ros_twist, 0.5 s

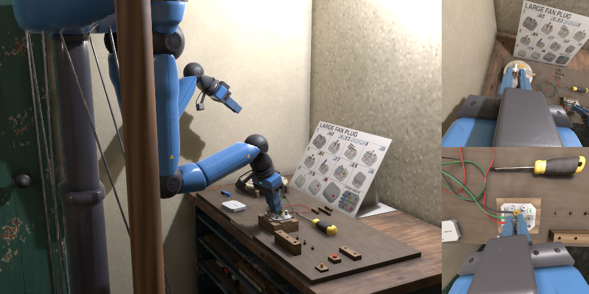R 453 -146 88, 34 5 -94, 17 -98 1, 11. L 513 250 349, 76 0 -65, 0 -100 0, 15. Base. Camera -318 -1448 638, 40 89 -23, 91 -41 -2

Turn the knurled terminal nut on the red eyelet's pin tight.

right_twist: {linear: {x: -0.001, y: -0.002, z: 0.000}, angular: {x: 0.00, y: 0.00, z: -0.15}}
right_gripper: {position: 0.026}
left_twist: {linear: {x: 0.000, y: 0.000, z: 0.000}, angular: {x: 0.00, y: 0.00, z: 0.00}}
left_gripper: {position: 0.015}
cmd_vel: {linear: {x: 0.000, y: 0.000}, angular: {z: 0.000}}
